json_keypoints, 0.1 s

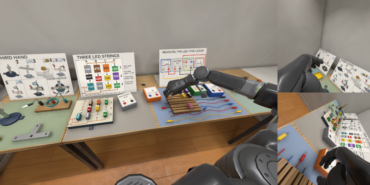R 431 -438 98, 34 -10 -93, 28 96 1, 25, tips 14 26 124, 24 67 125, 6 67 125, -10 40 66, -21 39 60. L 433 368 441, 77 -22 -60, -50 -79 -35, 96, tips 15 12 123, 21 -106 124, 4 -106 125, -13 -107 122, -28 -104 102. Base. Head -25 40. Camera 98 -37 560, 65 -33 -69, -43 -90 3
{"right": {"points": [390.2, -426.4, 210.4, 424.9, -459.6, 98.1, 437.8, -416.1, 98.4], "thumb": [14.3, 26.4, 124.0], "index": [24.0, 66.5, 125.0], "middle": [6.2, 67.0, 125.2], "ring": [-9.8, 39.6, 66.0], "little": [-21.1, 38.8, 60.0]}, "left": {"points": [341.2, 394.6, 513.2, 404.3, 321.8, 421.2, 462.5, 413.7, 461.6], "thumb": [15.0, 12.0, 123.1], "index": [21.1, -105.6, 124.2], "middle": [4.0, -106.2, 125.3], "ring": [-12.6, -106.9, 121.5], "little": [-28.2, -104.4, 102.2]}, "base": [0.0, 0.0, 0.000], "head": [-0.444, 0.699]}

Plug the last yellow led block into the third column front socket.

{"right": {"points": [389.2, -494.9, 209.8, 423.4, -529.2, 97.6, 436.6, -485.3, 97.6], "thumb": [14.2, 25.8, 123.6], "middle": [6.0, 67.2, 125.2], "ring": [-9.9, 39.7, 65.4], "little": [-20.8, 38.7, 59.9]}, "left": {"points": [341.4, 394.7, 513.2, 404.4, 321.8, 421.1, 462.7, 413.7, 461.3]}, "head": [-0.442, 0.697]}
